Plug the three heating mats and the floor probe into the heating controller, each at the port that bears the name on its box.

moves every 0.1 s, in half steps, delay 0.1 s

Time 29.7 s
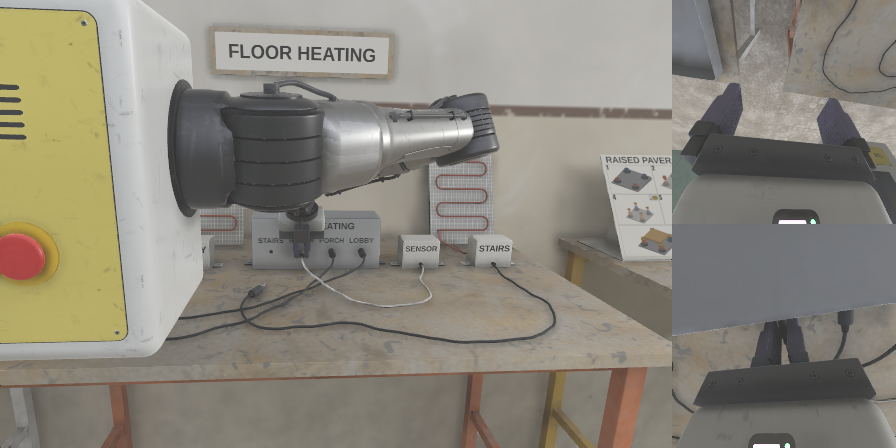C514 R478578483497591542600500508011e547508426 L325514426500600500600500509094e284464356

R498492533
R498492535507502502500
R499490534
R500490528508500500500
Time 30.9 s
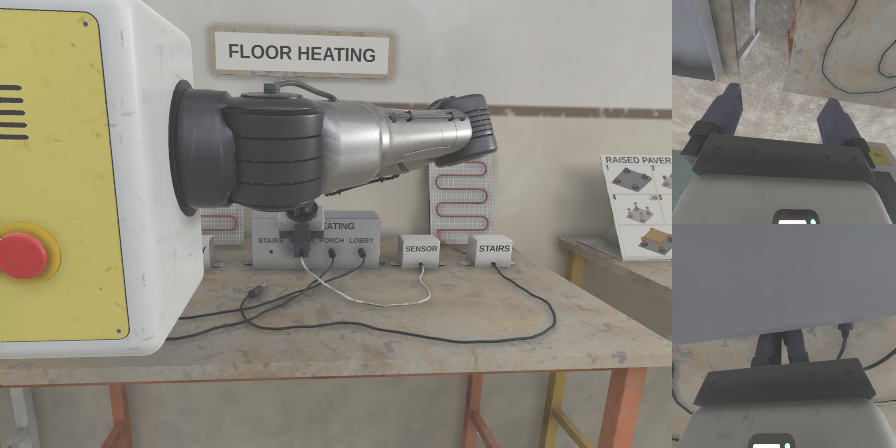C514 R478578484497591542600500508011e546508426 L325514427500600500600500509094e284464356

hold
R501502496500500500515
hold
hold
hold
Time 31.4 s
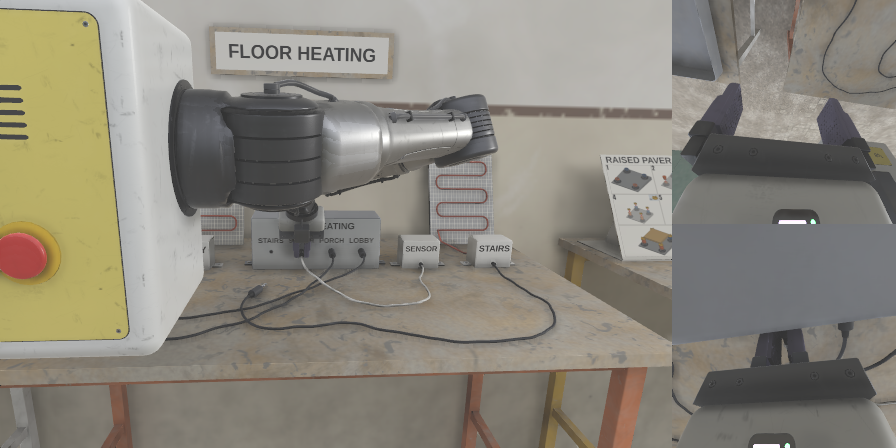C514 R478578484496590543600500509011e546508426 L325514427500600500600500509094e284464356

hold
hold
hold
hold
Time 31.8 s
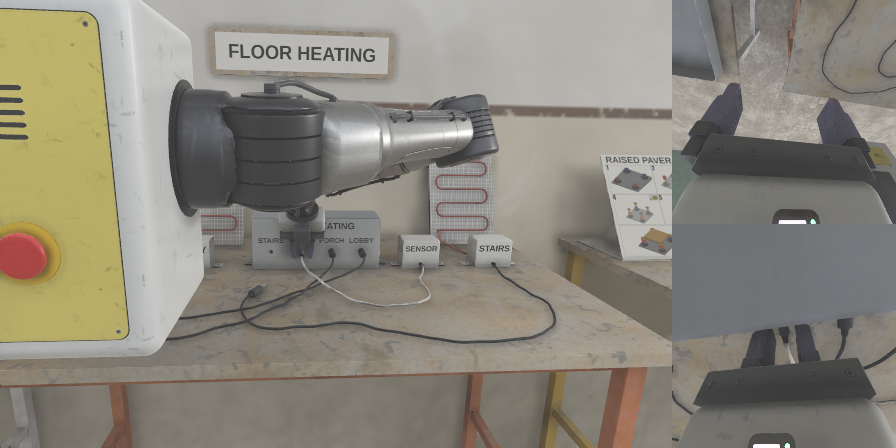C514 R478578484497591542600500508026e547508426 L325514427500600500600500509094e284464356

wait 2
R496482493e497484500
R489468480500502500500
R479462459500508500500
R467468440500514500500
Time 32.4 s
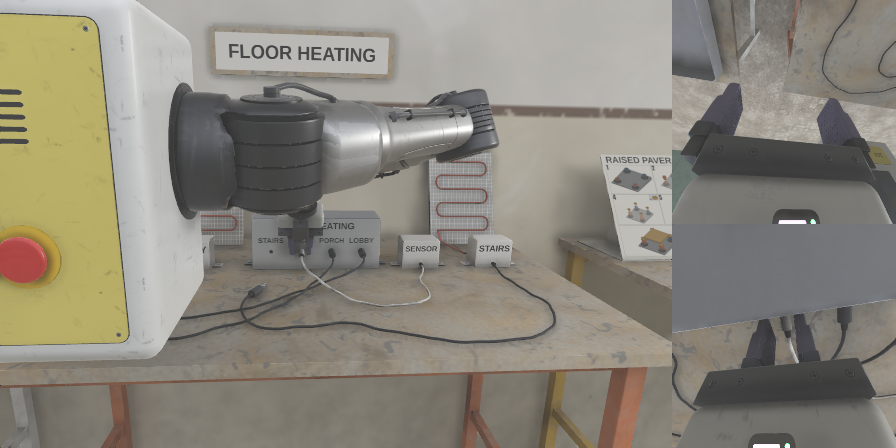C514 R477575482497591542600500508026e546506426 L325514427500600500600500509094e284465356

R456478426500520500500
R447488417500526500500
R446500413500528500500
R448508414499530501500
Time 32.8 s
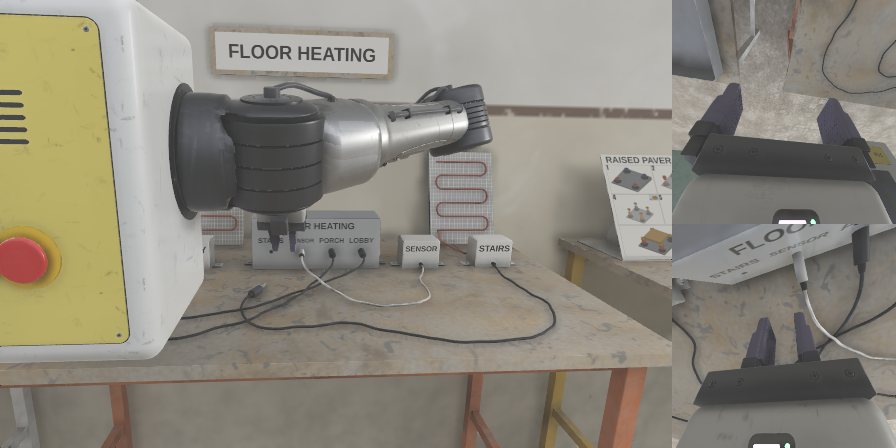C514 R469570467503590543600500494026e543504428 L325514427500600500600500509094e284464356

R456516426499530501500
R464520440499528499500
R475522460499522499500
R486520477500516500500
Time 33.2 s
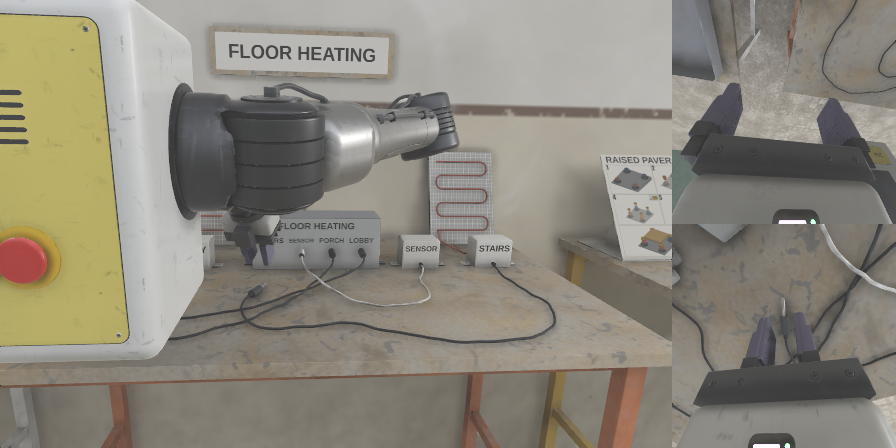C514 R459573452511591541596500474026e532507437 L325514427500600500600500509094e284464356

R494512491
R500506497500504500500
hold
R500500500
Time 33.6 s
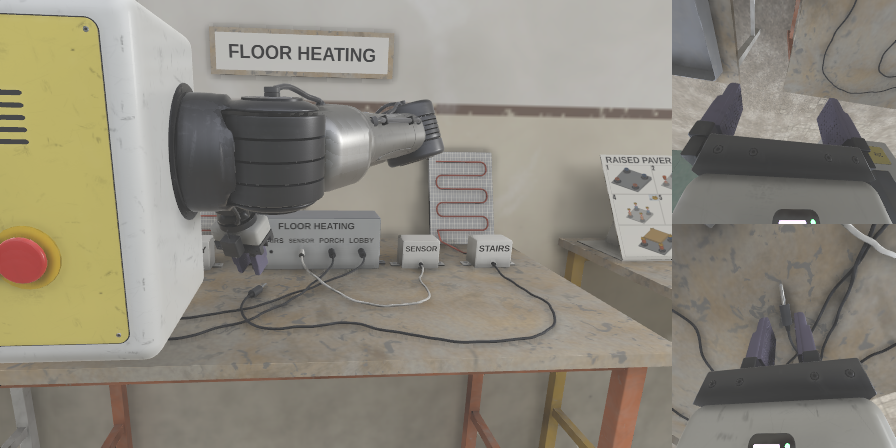C514 R457575449514591540594500466026e528510440 L325514427500600500600500509094e284464356

R500504500e499494501
R500522500497498500500
R500542503496498501500
R501554501
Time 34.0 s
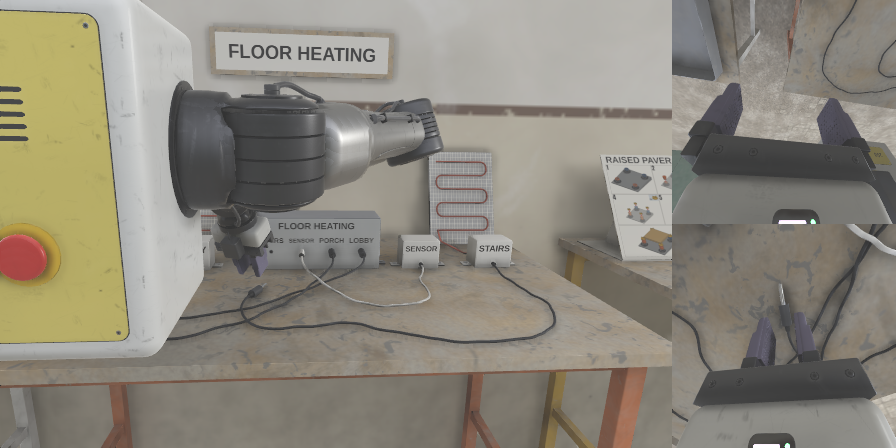C514 R457577449514591539594500466026e528510440 L325514427500600500600500509094e284464356

R500550500497500503500
R500536500
R500522500
hold
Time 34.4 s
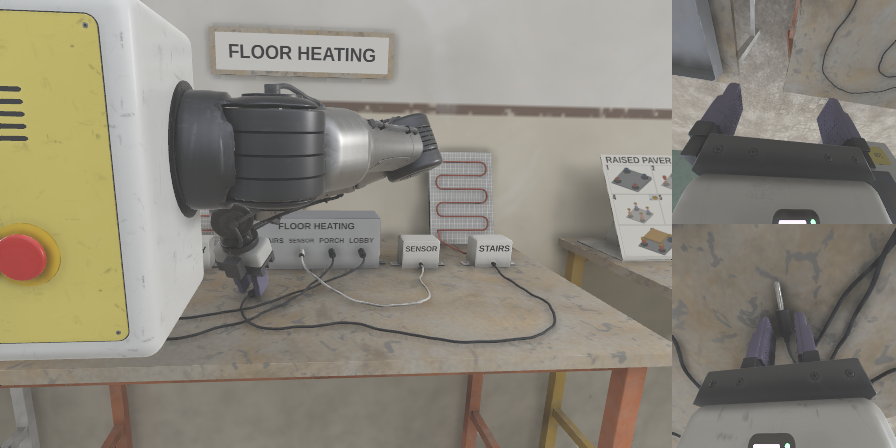C514 R457587449513592537594500467026e528516440 L325514427500600500600500509094e284464356

R500502500
hold
R500500500500500500474
hold
R500500500
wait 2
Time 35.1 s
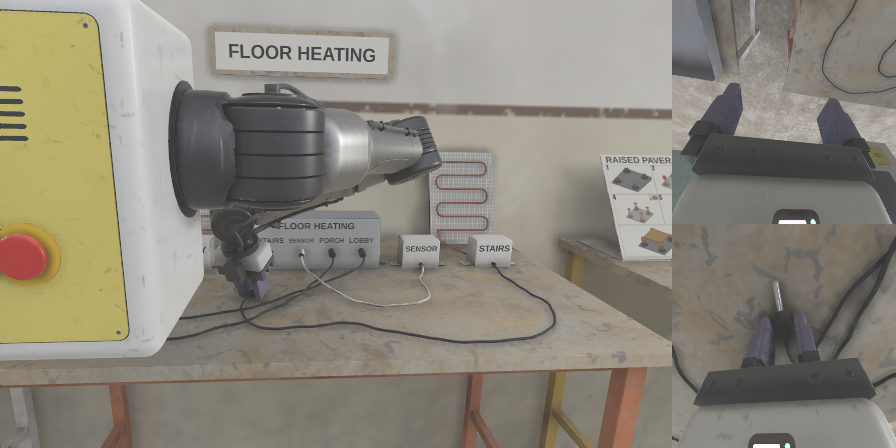C514 R457588449513592537594500467026e528517440 L325514427500600500600500509094e284464356

hold
hold
hold
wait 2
R500482503500494500500
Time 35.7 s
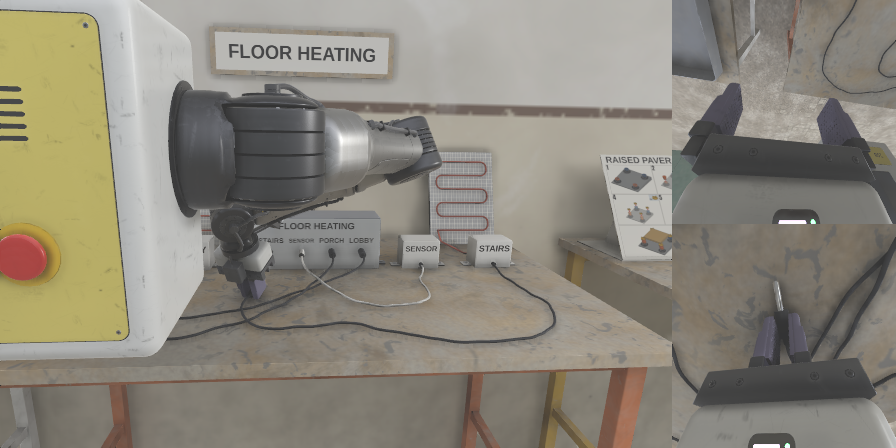C514 R457588449513592537594500467014e528517440 L325514427500600500600500509094e284464356

R503466509500488500500
R508454528501480499500
R515456550501472499500
R517468572503468500500
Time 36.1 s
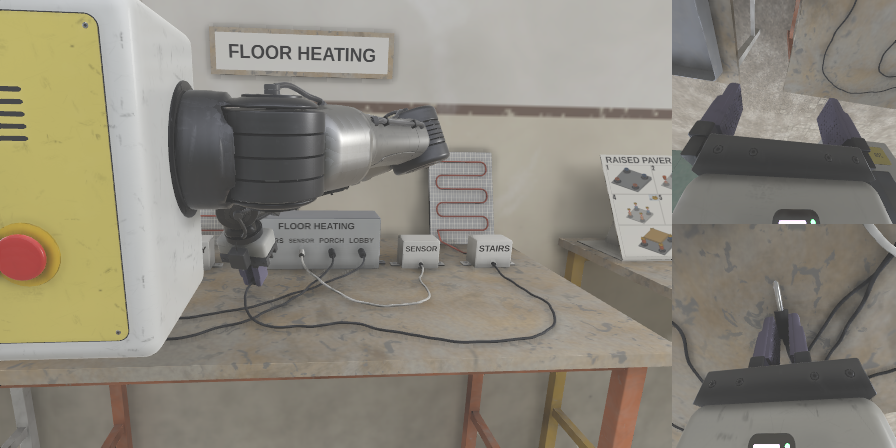C514 R459581453509592539597500477014e530513439 L325514427500600500600500509094e284464356

R517484584503466500500e527476479
R510496579503466500500e520482486
R503502564503470500500e510490493
R501504541503480500500
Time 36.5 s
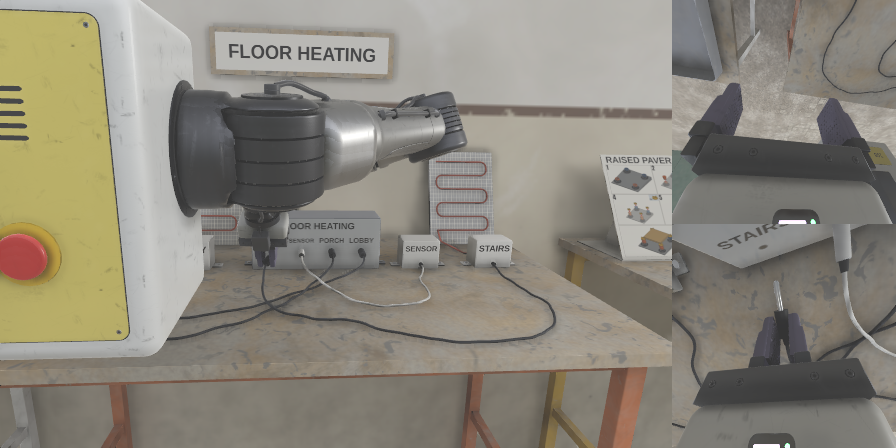C514 R461578469500591541600500501014e536507435 L325514427500600500600500509094e284464356

R500504525500488500500
R500502511500496500500
hold
hold
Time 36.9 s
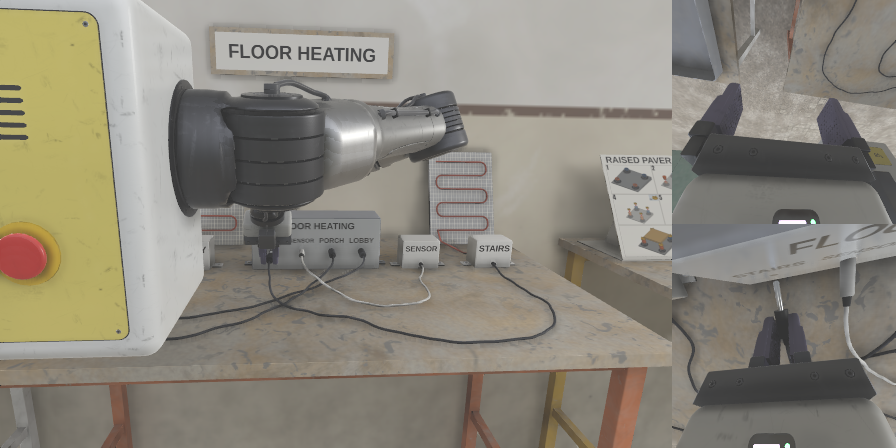C514 R462579474497591542600500508014e537507434 L325514427500600500600500509094e284464356

hold
R500500503
R498500507
R497500511
R498500513
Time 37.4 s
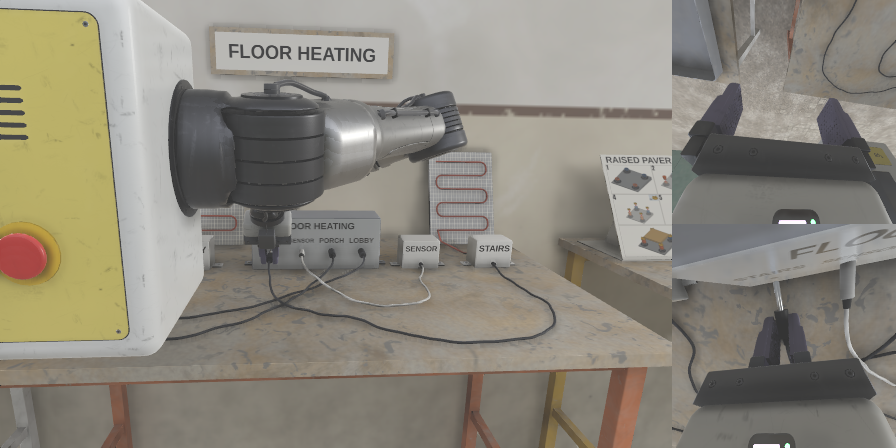C514 R461579475497591542600500508014e536507435 L325514427500600500600500509094e284464356

R498500516
R500500517
R498498518
R498496518503500500500
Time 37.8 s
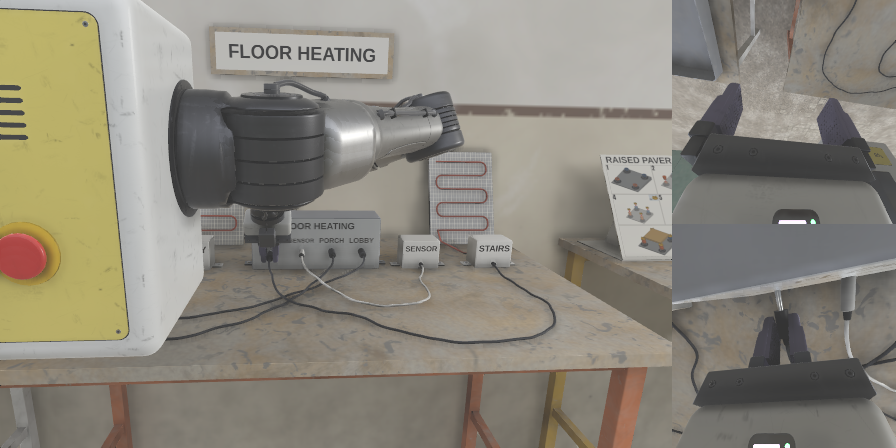C514 R461579478497591542600500508014e535507435 L325514427500600500600500509094e284464356

R498494521
R497494528
R498492530504500501500
R498492530506500500500
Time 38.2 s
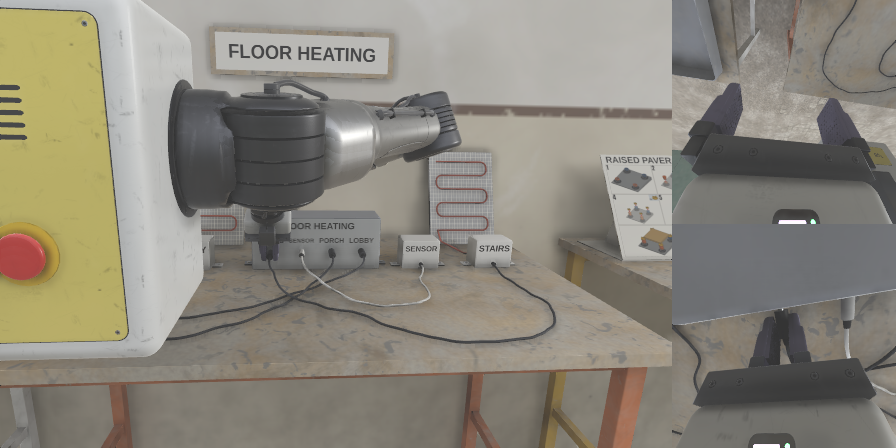C514 R461579480497591541600500508014e534507436 L325514426500600500600500509094e284464356

R497492537
R497490542508500500500
R497490542
R498490533
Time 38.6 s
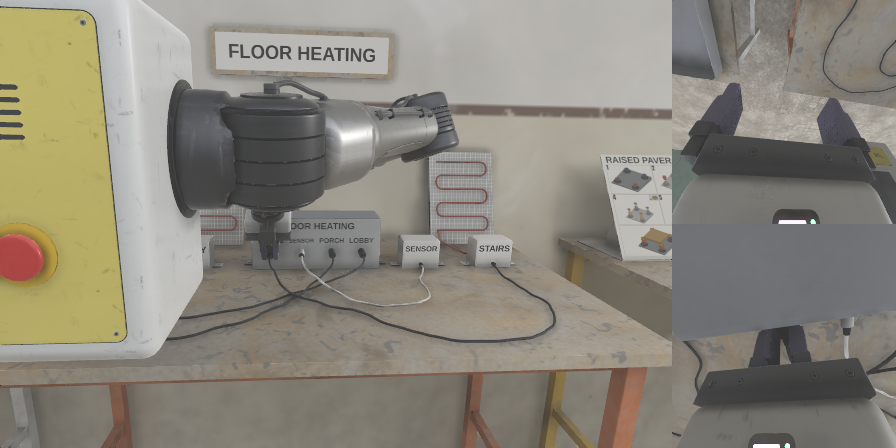C514 R461579482497591542600499508014e533507437 L325514426500600500600500509094e284464356

R498490527
R498490524
R498492518504500501500
R500496508
